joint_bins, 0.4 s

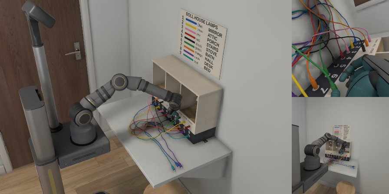R joints -6 55 -44 70 -106 -75 28, 605 -93 129, 43 -14 -89, -2 98 -17, 9, tips 15 24 91, 15 55 92, 5 37 62. Torso joints 558. Base. Camera -234 -1272 1189, 40 74 -54, 88 -47 0

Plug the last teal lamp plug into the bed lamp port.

112 88 116 202 148 169 116 29 128 128 128 128 128 128 128 128 128 128 128 128 128
